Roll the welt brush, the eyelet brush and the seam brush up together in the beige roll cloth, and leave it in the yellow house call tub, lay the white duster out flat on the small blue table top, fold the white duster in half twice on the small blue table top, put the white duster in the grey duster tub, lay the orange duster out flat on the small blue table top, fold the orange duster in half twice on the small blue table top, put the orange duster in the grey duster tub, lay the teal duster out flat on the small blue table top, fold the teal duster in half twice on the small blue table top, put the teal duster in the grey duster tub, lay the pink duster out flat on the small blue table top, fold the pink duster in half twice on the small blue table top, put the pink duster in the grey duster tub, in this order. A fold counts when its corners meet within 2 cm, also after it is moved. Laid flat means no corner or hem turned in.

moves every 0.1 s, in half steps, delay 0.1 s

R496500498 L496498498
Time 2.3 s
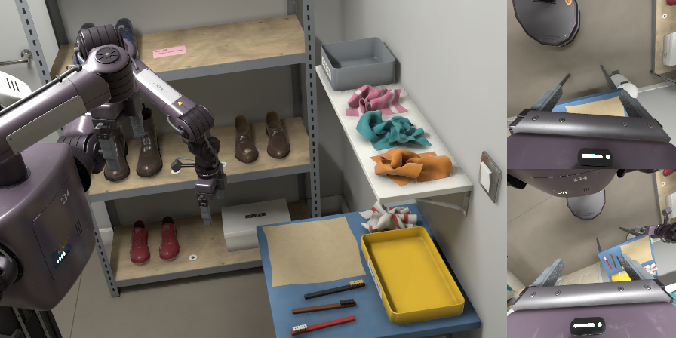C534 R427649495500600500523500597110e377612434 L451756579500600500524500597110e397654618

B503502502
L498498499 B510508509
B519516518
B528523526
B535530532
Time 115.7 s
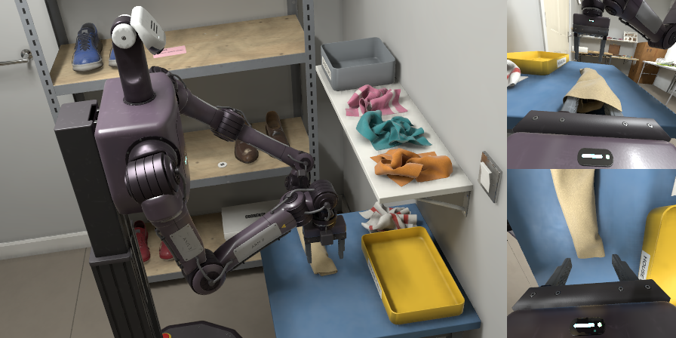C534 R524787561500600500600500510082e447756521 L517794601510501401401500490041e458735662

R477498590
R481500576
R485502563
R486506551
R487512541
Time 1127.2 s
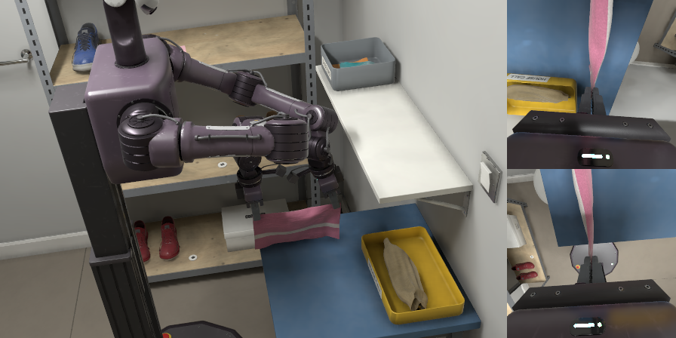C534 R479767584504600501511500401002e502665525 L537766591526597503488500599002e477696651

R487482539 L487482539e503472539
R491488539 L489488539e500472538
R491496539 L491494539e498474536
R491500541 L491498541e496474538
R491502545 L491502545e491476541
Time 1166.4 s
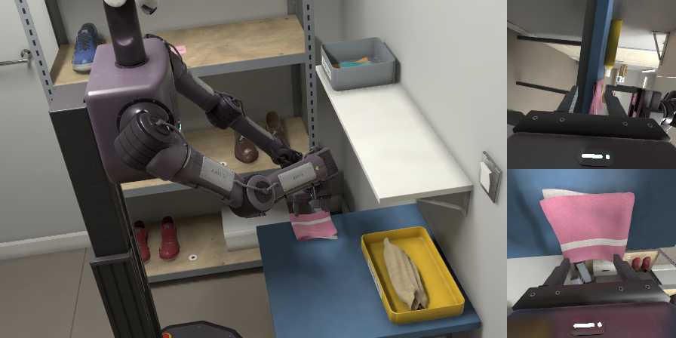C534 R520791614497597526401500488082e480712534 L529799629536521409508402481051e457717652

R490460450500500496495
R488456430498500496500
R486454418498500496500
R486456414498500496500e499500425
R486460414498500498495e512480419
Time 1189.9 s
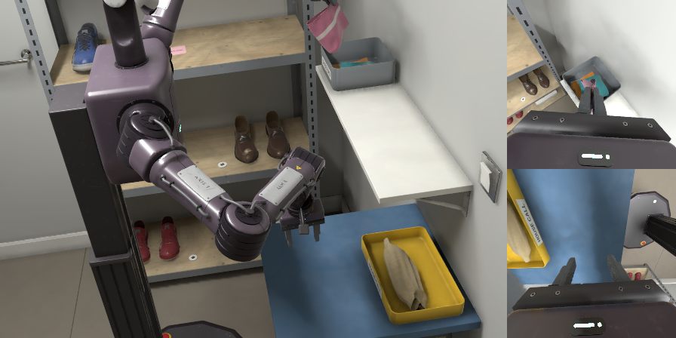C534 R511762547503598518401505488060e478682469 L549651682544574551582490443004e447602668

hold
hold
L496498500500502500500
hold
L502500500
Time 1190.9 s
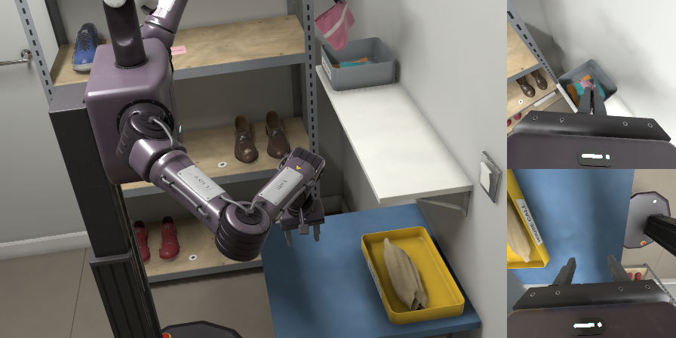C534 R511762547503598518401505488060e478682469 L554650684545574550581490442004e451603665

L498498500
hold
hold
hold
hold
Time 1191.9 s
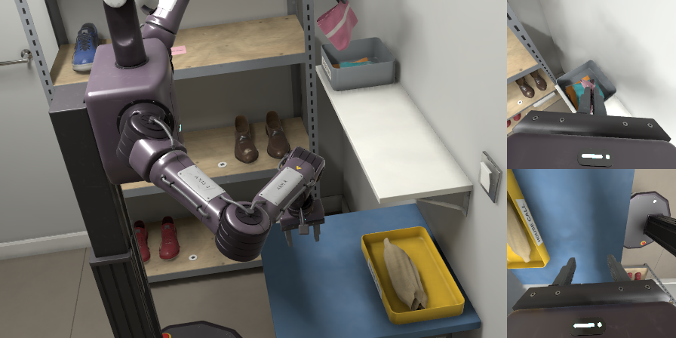C534 R511762547503598518401505488060e478682469 L554651684545574550581490442004e451603665

hold
hold
hold
hold
hold
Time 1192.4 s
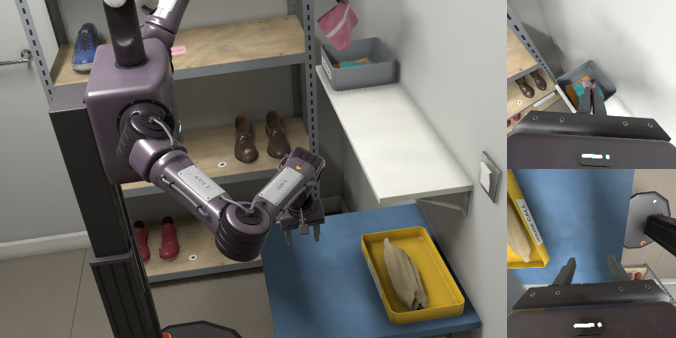C534 R511762547503598518401505488060e478682469 L554651684545574550581490442004e451603665

L502498502
L508498503
L516500504
L521502507
L527504509
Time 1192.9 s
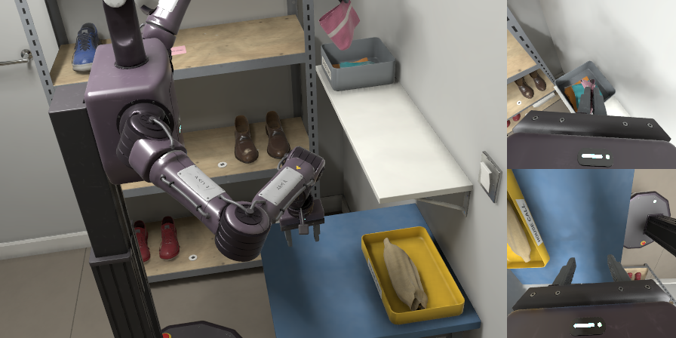C534 R511762547503598518401505488060e478682469 L557651685545574550581490443004e454604664

L533502512
L537502512
L537504512e546530483
L535504510e546534483
L533506512e545534477
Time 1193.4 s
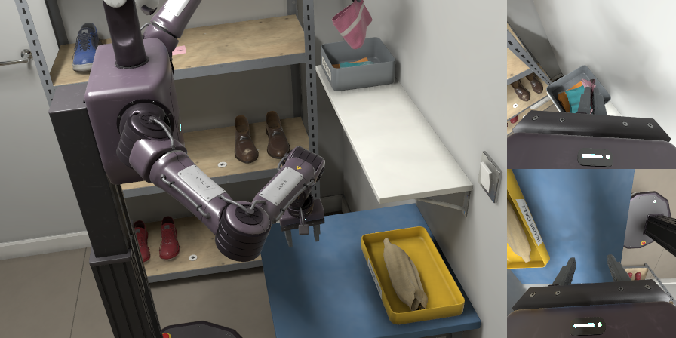C534 R511762547503598518401505488060e478682469 L568652688545574550581490443004e464610659

L529506509500500498500e545534475
L525506507e539534476
L518506504e533528478
L511508505e526524483
L506512503e521522490
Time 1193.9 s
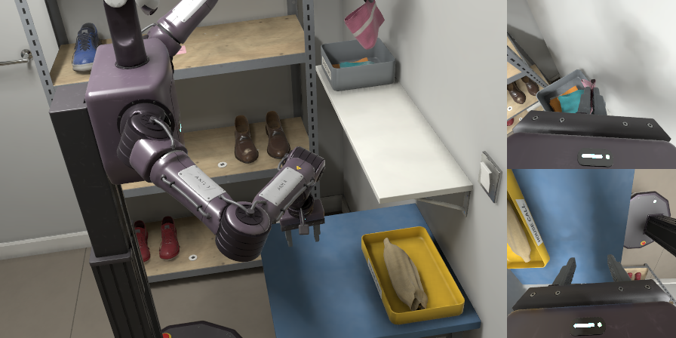C534 R511762547503598518401505488060e478682469 L576654690545574551581490443004e472617655

L504516502e519524494
L504522504e517520496
L504526502498498498500
L504528500
L502528500
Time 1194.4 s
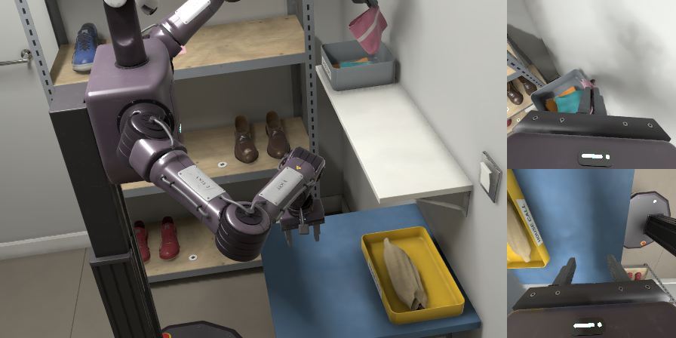C534 R511762547503598518401505488060e478682469 L579660691545573551582488444004e474620656

L500530500
L500532502500498500500
L498530502
L496528502498498498500
L494528503498496498500
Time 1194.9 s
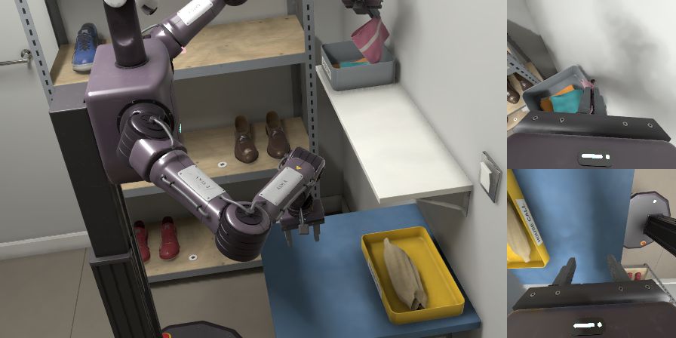C534 R511762547503598518401505488060e478682469 L580669691545574551582488445004e474623658

L491526505496494500500
L487524509494492499500
L482524512492490499500
L476526513490488499500
L474526515486486498500
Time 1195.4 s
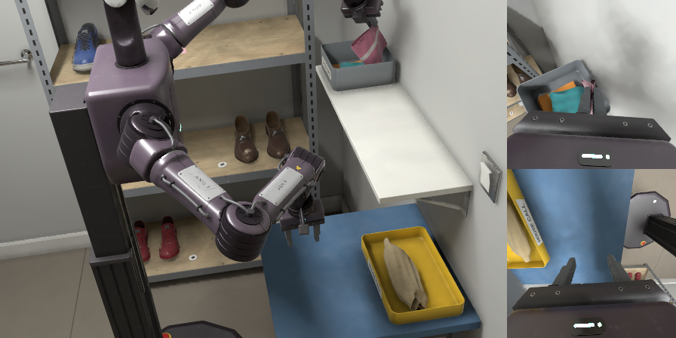C534 R511762547503598518401505488060e478682469 L578676694542576550586484452004e474626662

L472526519484486500500
L472526519484486500500
L472524519484486498500
L472524517484486498500
L474524515486488496500
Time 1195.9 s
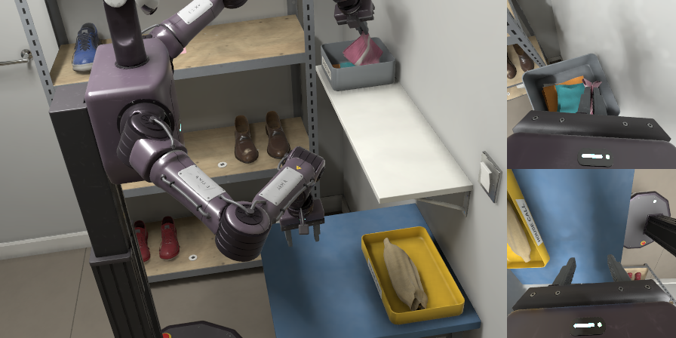C534 R511762547503598518401505488060e478682469 L571684699536582544592478467004e472628669

L474524513486488496500
L475524511484488496500
L477524511485488494500
L477524511485490492500
L477522509483490492500
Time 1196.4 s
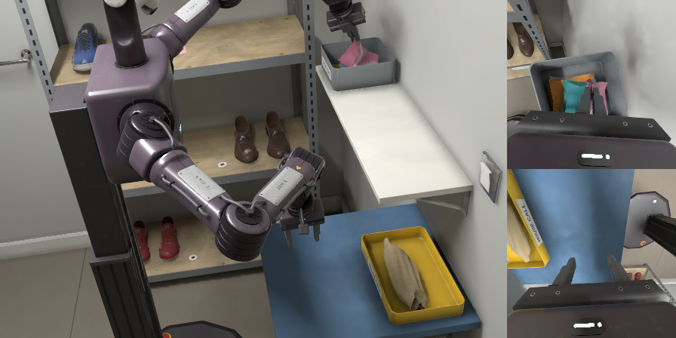C534 R511762547503598518401505488060e478682469 L566691702535587536593470481004e466631678

L477520509483490490500
L479520510485492490500
L479518510487492490500
L481516508489494493500
L483514506489496493500
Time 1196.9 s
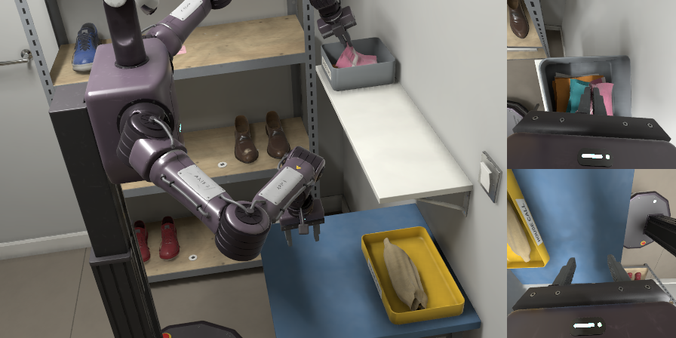C534 R511762548503598518401505488060e478682469 L560697706540588526591460494004e457635688

L485514506489496491500
L485514506489496491500
L483514506489496491500
L483512504491496491500
L488508503493498493500
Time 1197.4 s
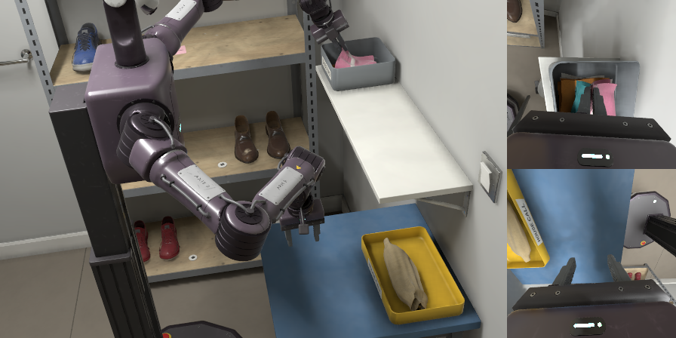C534 R511762548503598518401505488060e478682469 L557701708546587519588453502004e449640695

L490504503495498495500
L494502501
L496502498498500498500
hold
hold
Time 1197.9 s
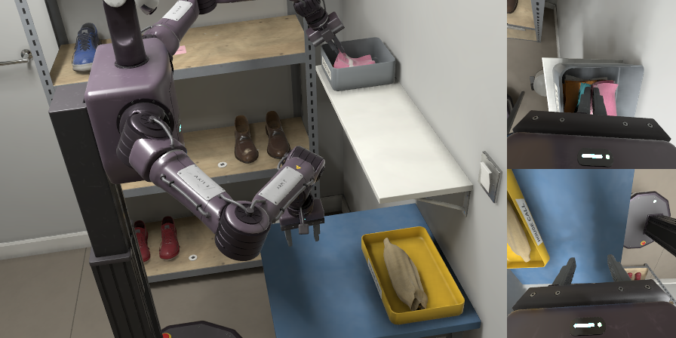C534 R511762548503598518401505488060e478682469 L555703708549586516586450504004e447641697

hold
hold
hold
L496496498
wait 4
L496500498500500502500
L494502499499500506500
L494504499499500508500
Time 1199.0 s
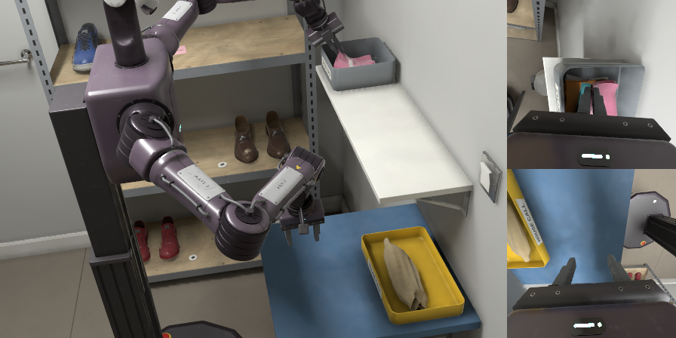C534 R511762548503598518401505488060e478682469 L555703709547587516587452504004e447641696

L494506499501500508500
L494506501501500508500
L494504499499500508500
L492502499499498508500
hold
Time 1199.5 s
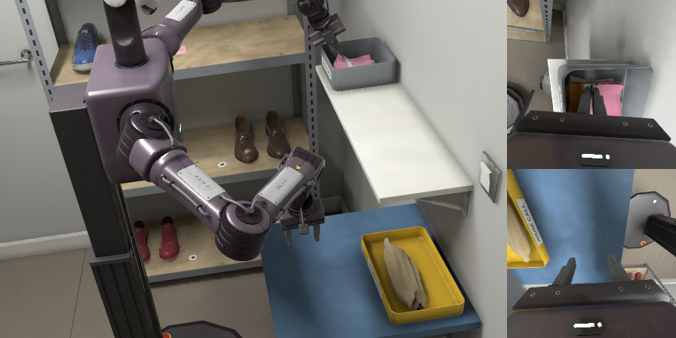C534 R511762548503598518401505488060e478682469 L554705709540590516591459505004e452640693

L496498500500500504510
L496498500500500504505
L496498498502500504500
hold
L498498498500500502500
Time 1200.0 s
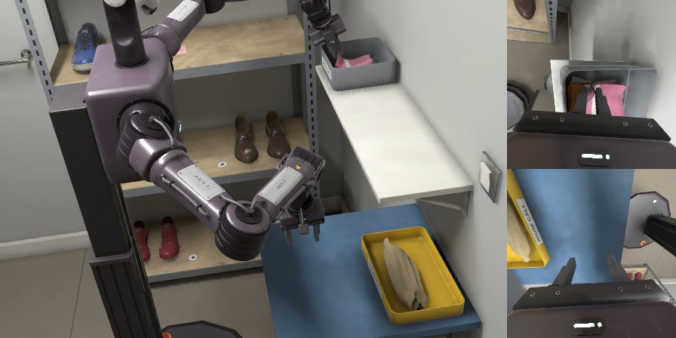C534 R511762548503598518401505488060e478682469 L554705709537592516592462504008e454639692

L496498500500500504504
L496498498500500504505e516492486
L496496498
L494494497500500504500
L492492499499500506500
